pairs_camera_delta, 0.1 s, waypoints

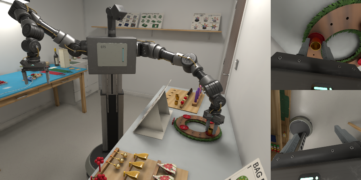R -583 -48 1021, -3 94 35, -99 3 -16, 110. L 466 252 1060, -3 94 35, -56 -30 77, 37. Base. Camera 645, 3 -94 -35

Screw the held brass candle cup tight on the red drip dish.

R: position x=+1 y=+0 z=-1 | L: position x=+0 y=+0 z=-1 rotation rx=+1.5 ry=-43.5 rz=-16.2 | base forward=+0 left=+0 turn_left=+0.0
